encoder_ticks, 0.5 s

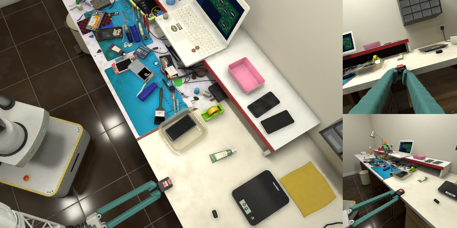R joints 30 42 120 -78 -79 40, 962 -59 1, 69 71 -11, 63 -68 -38, 18. Torso joints 164. Camera 1048 -115 1179, -8 35 -93, 96 27 1
2385,2524,3417,1162,1145,2503,18,164

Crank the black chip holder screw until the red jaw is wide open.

2391,2551,3388,1128,1093,3021,18,164
